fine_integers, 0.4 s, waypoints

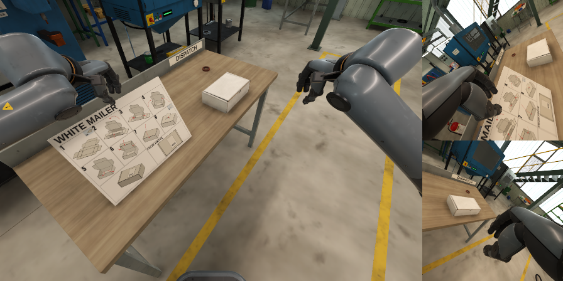R 563 -264 1151, 21 0 -98, 98 -1 21, 26, tips 17 26 124, 25 68 124, 6 69 124, -15 69 121. L 559 278 1150, 22 0 -98, -98 0 -22, 24, tips 17 -26 124, 25 -67 124, 6 -67 125, -14 -68 121. Base. Head 0 50. Camera 128 0 1464, 64 0 -77, 0 -100 0
56334,-26410,115105,21191,21067,2231,2597,1691,2582,12354,2544,6805,12446,560,6853,12419,-1451,6856,12120,55932,27789,114957,-21076,21034,-2382,2391,1698,-2650,12376,2531,-6666,12426,560,-6715,12451,-1442,-6756,12118,0,0,0,17,8722

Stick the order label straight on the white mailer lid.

56248,-26461,115099,21184,21063,2240,2597,1697,2549,12360,2521,6761,12436,560,6861,12415,-1497,6875,12127,55899,27784,114968,-21075,21026,-2378,2423,1704,-2620,12382,2523,-6674,12426,560,-6722,12448,-1488,-6772,12122,-5,-1,2103,19,8722
